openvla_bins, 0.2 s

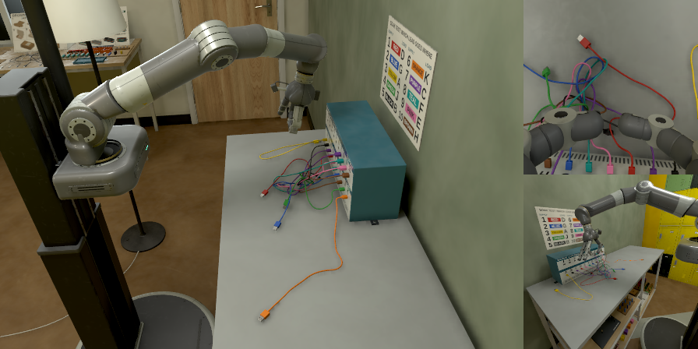R 103 -158 1446, -20 86 47, -4 -48 87, 12, tips 0 -19 158, 30 125 157, 0 17 160, -30 125 157. Base. Camera 893, -5 -83 -55

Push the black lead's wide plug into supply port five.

132 132 131 124 98 104 21 128 128 128 128 128 128 128 128 128 128 128 128 128 128 128
